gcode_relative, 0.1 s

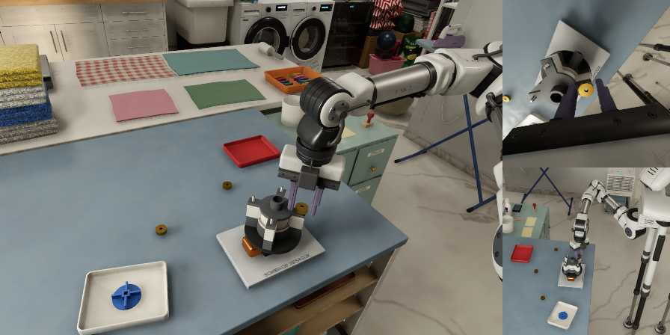R 552 143 142, 0 0 -100, -68 -73 0, 33. Base. Camera 189 476 582, 70 -40 -60, -45 -89 7

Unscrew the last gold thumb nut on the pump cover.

G91 G1 X0.3 Y0.0 Z0.5 A0.1 B0.0 C-6.3 S0.0
